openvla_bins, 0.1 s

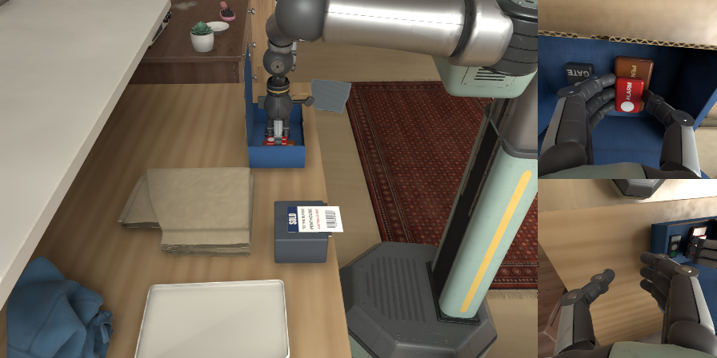R 52 -361 1342, 0 91 41, -3 41 -91, 36, tips 0 -28 145, 23 27 147, 0 26 147, -23 26 147. L 26 -115 1212, 1 77 64, -2 64 -77, 35, tips 0 29 145, 23 -25 147, 0 -25 146, -23 -25 147. Base. Camera 721, -1 -77 -64

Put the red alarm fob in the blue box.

128 128 128 128 128 128 74 128 128 128 128 128 128 128 128 128 128 128 128 128 128 128 128 128 128 76 128 130 128 128 127 128 128 127 128 128 127 128 128 128 128
